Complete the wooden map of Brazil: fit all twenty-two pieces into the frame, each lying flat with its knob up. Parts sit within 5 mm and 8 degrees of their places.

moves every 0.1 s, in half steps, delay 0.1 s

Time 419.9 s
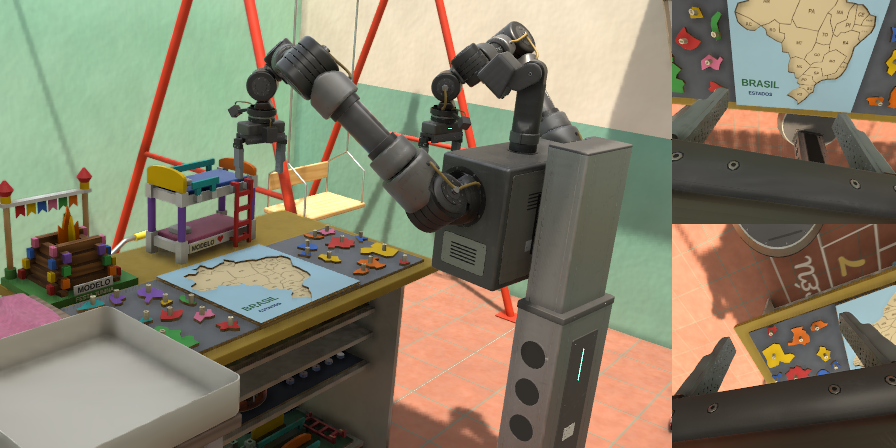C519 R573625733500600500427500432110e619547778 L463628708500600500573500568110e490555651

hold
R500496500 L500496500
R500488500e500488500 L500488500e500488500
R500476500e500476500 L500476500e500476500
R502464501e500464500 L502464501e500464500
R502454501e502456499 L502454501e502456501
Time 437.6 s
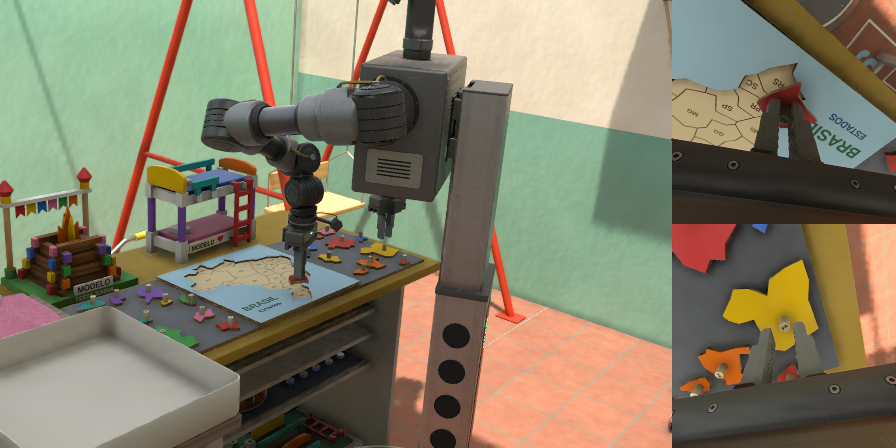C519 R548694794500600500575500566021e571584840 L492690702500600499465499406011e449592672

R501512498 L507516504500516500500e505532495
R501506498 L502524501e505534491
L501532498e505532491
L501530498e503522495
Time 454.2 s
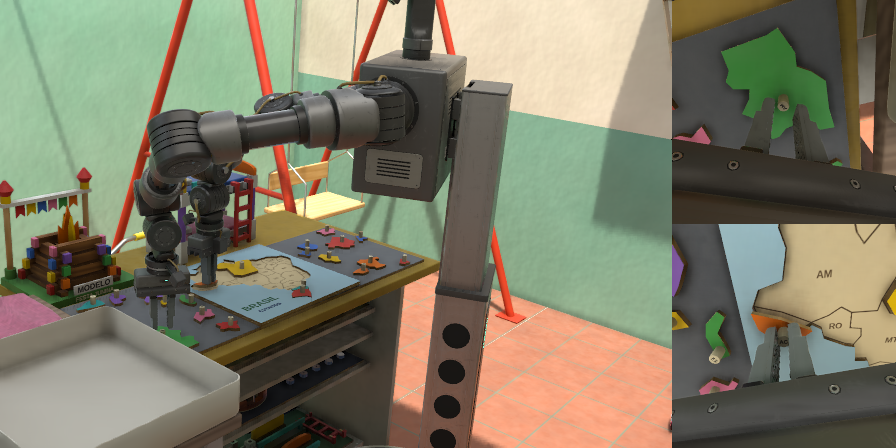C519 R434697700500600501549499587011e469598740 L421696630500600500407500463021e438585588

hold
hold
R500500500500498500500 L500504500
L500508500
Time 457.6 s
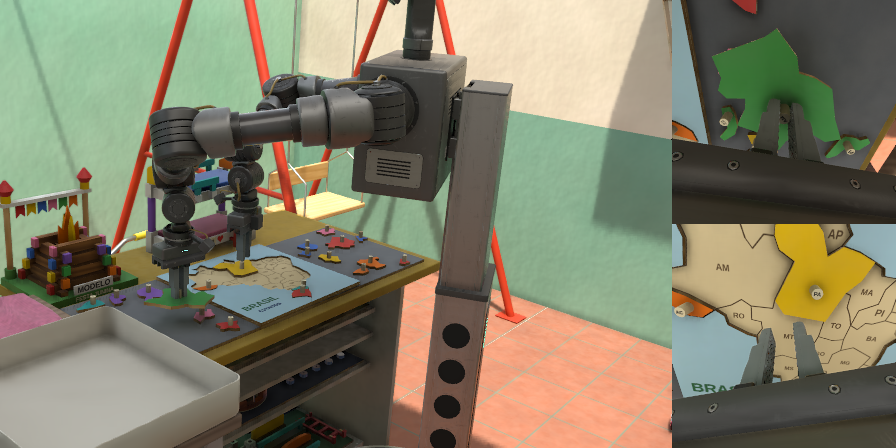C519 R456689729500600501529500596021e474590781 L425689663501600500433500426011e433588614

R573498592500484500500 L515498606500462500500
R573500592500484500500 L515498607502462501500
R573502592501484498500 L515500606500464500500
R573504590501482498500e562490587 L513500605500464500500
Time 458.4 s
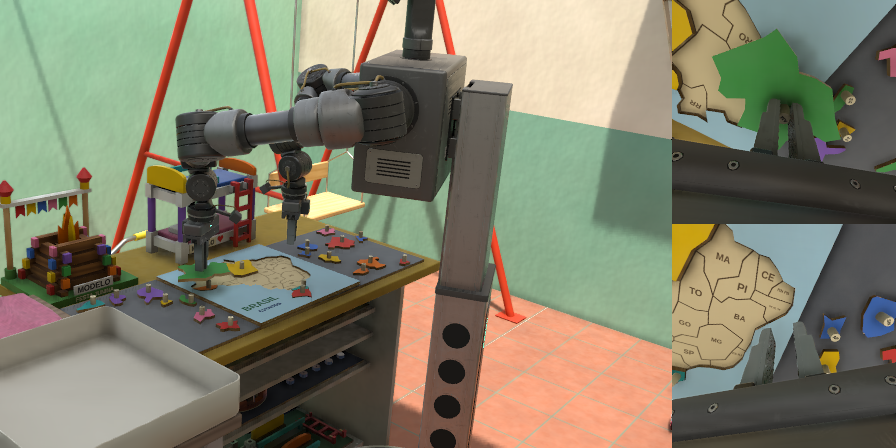C519 R485689766499600500506500600021e499587818 L430689706501600500480500402011e441595655

R540508550501486498500 L507506560502470501500
R522514527501492498500 L502512530501480502500
R510518511500496500500 L501520513500490500500
R503522503500498500500 L499528502
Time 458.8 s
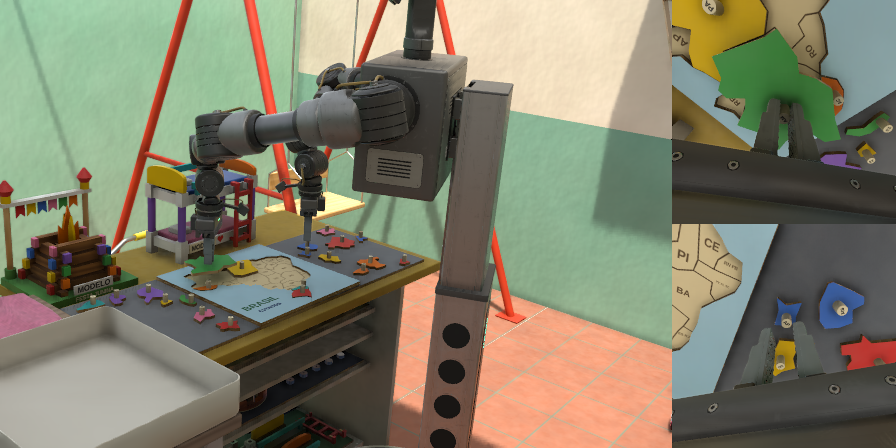C519 R492692775500600500497500600021e508588824 L432691717500600500498500400011e445598663

R500522500 L499532502
R500516500 L500526500
R500510500 L500514500
hold
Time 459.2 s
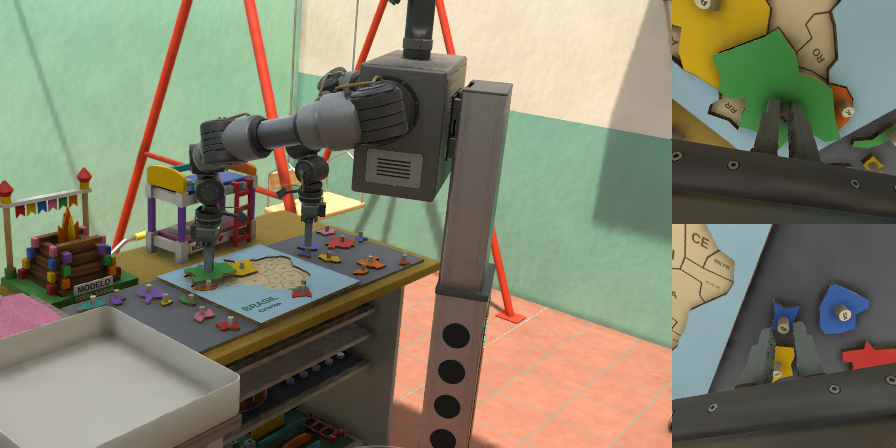C519 R493695776500600500497500600021e508590824 L432697717501600500499500400011e447601665

hold
hold
R500504500 L500502500
R501508498 L501504498
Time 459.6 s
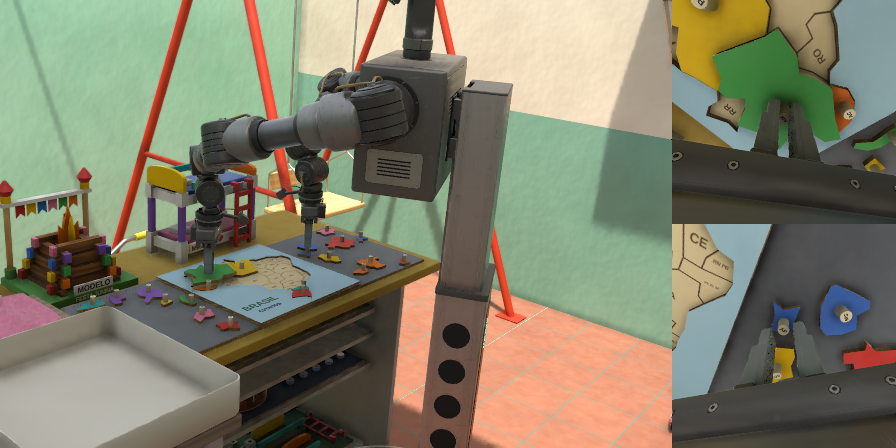C519 R492696776500600500497500600021e508591824 L431697717501600500499500400011e447601665

R501518498 L501510498
R501524498 L501514498
R500524500 L500514500
R500518500 L502510501
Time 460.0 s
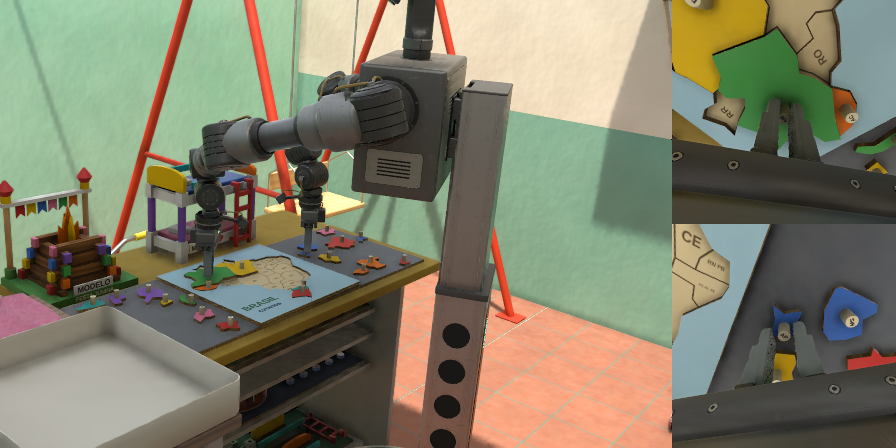C519 R492700776500600500497500600021e508594823 L432700717501600500499500400011e448603666

L500504500
hold
R500500500
hold
hold
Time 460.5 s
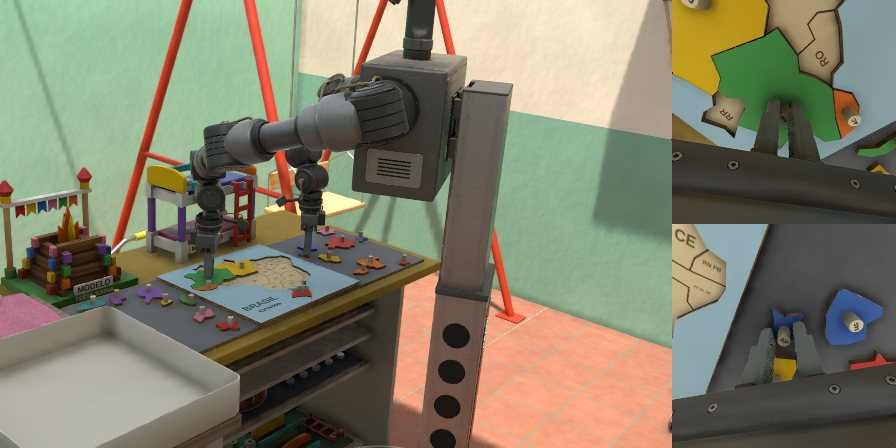C519 R493701776500600500497500600021e508595823 L432700717500600500499500400011e449603666

R500500500500500500479 L500500500500500500510
hold
hold
hold
hold
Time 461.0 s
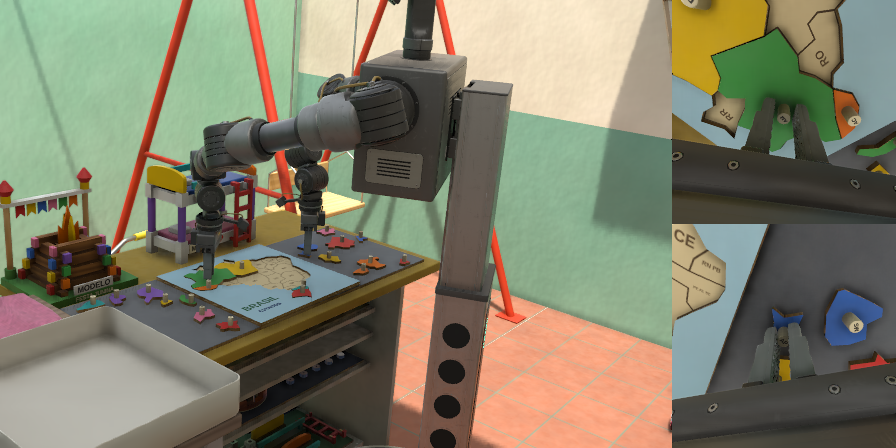C519 R493702776500600500497500600010e508595823 L432700717500600500499500400021e449603666

hold
R500492500 L500492500
R500478500 L500482500
R499462498 L501468498
R499452498 L501456496
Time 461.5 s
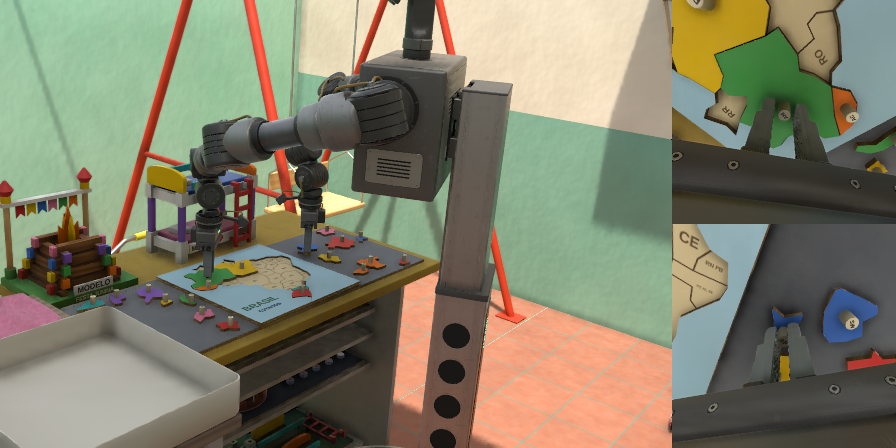C519 R492698776500600500497500600010e508592824 L432697717500600500499500400021e447601665

R489454493500496500500 L506458485
R473466485500494500500 L511468466500502500500
R453480473500490500500e454482469 L522482440501504498500
R431488463500490500500e440484455 L527488416501506498500
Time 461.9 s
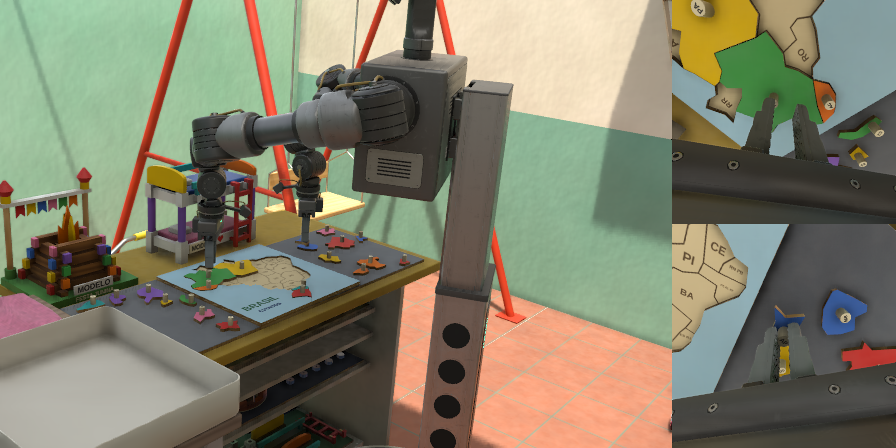C519 R488690773499600500493500600011e504587821 L434690711500600500497500400021e442597656

R421490456501490498500 L533492401500506500500e464484403
R415490453500490500500 L537494394500506500500e467474400
R417494455500488500500 L541494395501506498500e474480402
R419496455499488502500 L541496395
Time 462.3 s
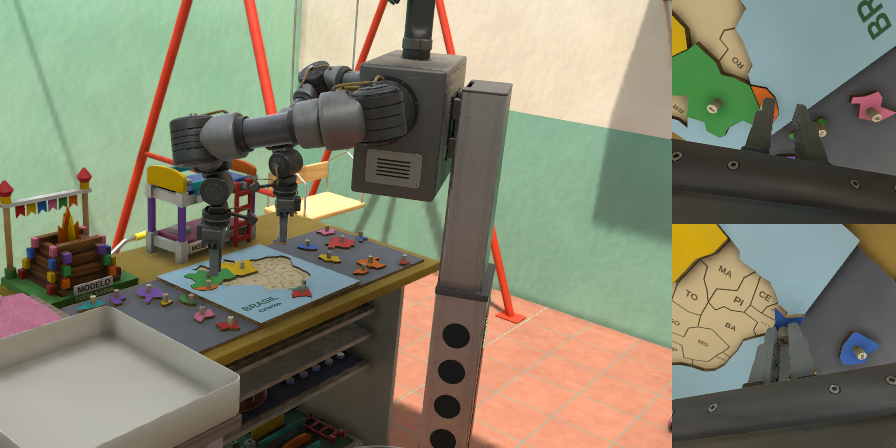C519 R471689764500600500485500599011e491585810 L441689690500600501493501400021e435594635

R415498454499490502500 L541498395499506498500
R415500454502490501500 L537502394498506499500
R415502454502490501500 L537504394498506499500
R417504455499490502500 L538506396500506500500
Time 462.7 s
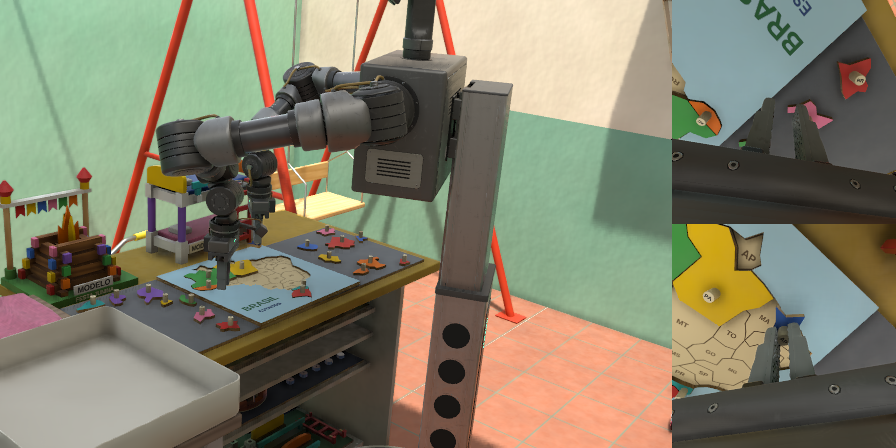C519 R454689755501600500478500598011e481585797 L449689669500600500489500401021e434594616

R428506460499490502500 L535506408
R446506471499490502500 L527508429501504498500
R465510482500492500500 L516512457499504498500
R483518493 L508518477
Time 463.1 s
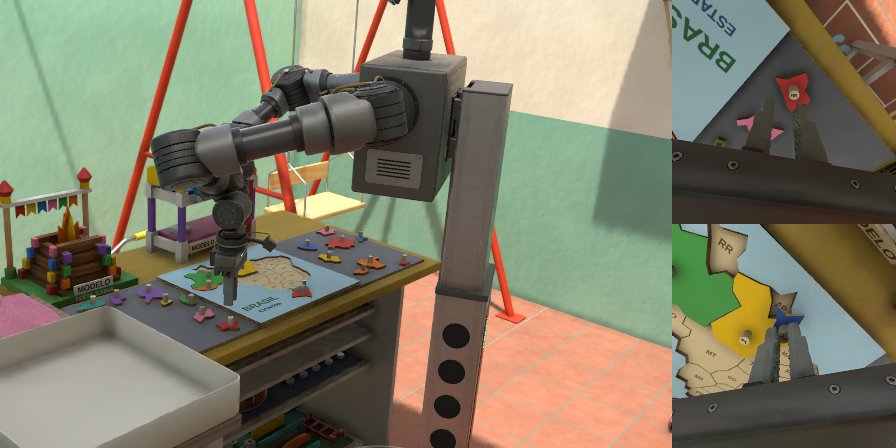C519 R442690748500600500472500596011e475587786 L454691654501600501486501401021e437596601

R494528498500498500500 L504522493
R499532502 L501522498
R498528499 L500518500
R501518498 L500512500
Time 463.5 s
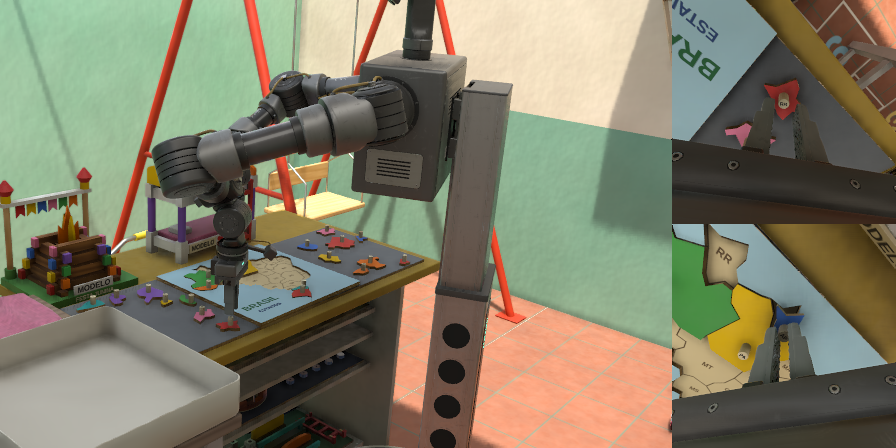C519 R441696748500600500471500596011e475591784 L455695653501600500486500401021e438599600

R501508498 L500508500
hold
hold
hold
R500500500498492508500 L500502500
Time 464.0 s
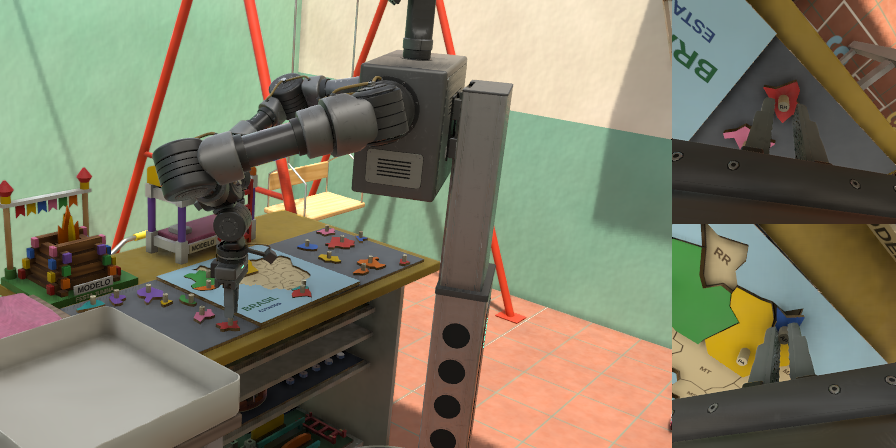C519 R441697748500600500471500596011e475591784 L455696653501600500486500401021e438600601

R500500500494486513500 L500508500
R498500499493482517500 L500518500e501506502
R498502499494482515500 L502526501
R500502500497488510500 L500524500
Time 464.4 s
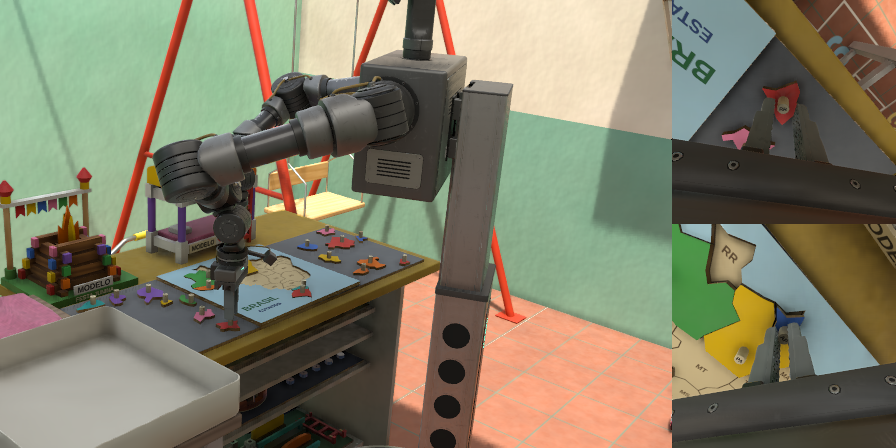C519 R441697747491600497462500592011e477591789 L455698653501600500486500401021e438601601

R500504500499496504500 L500518500
R501506498
R500508500 L500504500
R500508500
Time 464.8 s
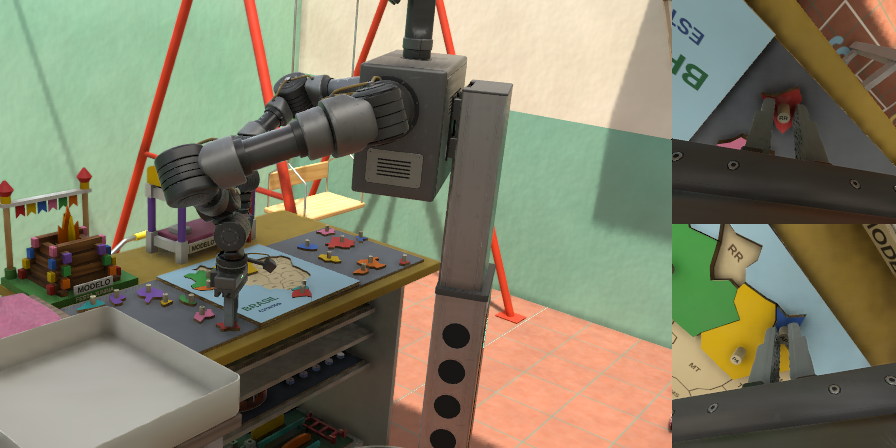C519 R441698747489599496459499591011e478592790 L455701653501600500486500401021e439603601

R500506500
hold
hold
R500502500500500500510 L500500500500500500479
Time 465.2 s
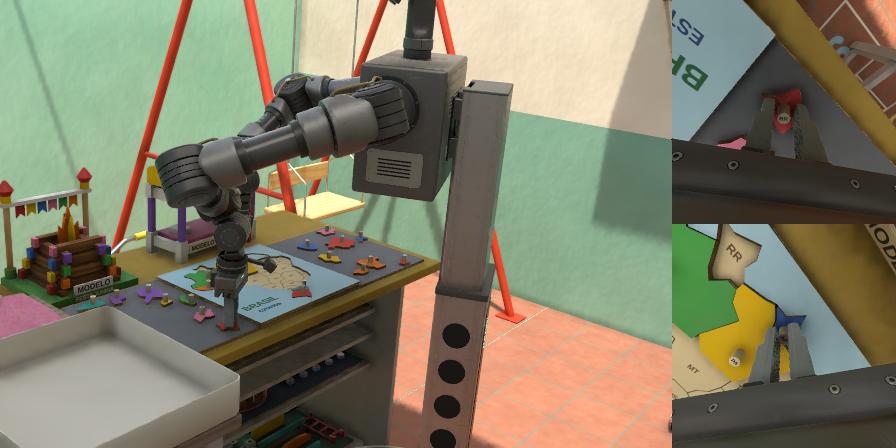C519 R441698747489599496459499591011e478592790 L455701653501600500486500401021e439603601

R500498500 L500498500
R500488500 L500486500
R500476500 L500470500
R500466500 L500456500
